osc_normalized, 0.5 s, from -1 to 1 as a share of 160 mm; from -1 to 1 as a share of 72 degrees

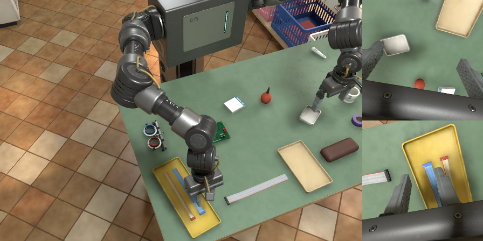R 674 -290 961, 21 0 -98, -4 -100 0, 36. L 585 240 1082, 0 0 -100, 0 -100 0, 110. Base. Camera 1041 -541 1965, -55 25 -80, 43 90 -1

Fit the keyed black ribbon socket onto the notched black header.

[-0.025, 0.182, 0.010, 0.063, 0.183, -0.418, 0.35, 0.000, 0.000, 0.000, 0.000, 0.000, 0.000, -1.00, 0.000, 0.000, 0.000]
